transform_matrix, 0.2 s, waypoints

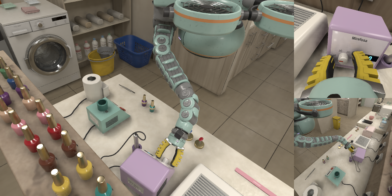R 250 598 63, 47 67 -58, 88 -38 27, 44. Camera 354 1017 732, -3 -76 -65, -100 0 5
matrix: 0.037 0.884 0.466 0.250 0.640 -0.379 0.668 0.598 0.767 0.274 -0.580 0.063; gripper: 0.044

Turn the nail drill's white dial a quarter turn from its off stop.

matrix: 0.037 0.884 0.466 0.250 0.639 -0.380 0.669 0.598 0.769 0.273 -0.578 0.064; gripper: 0.011
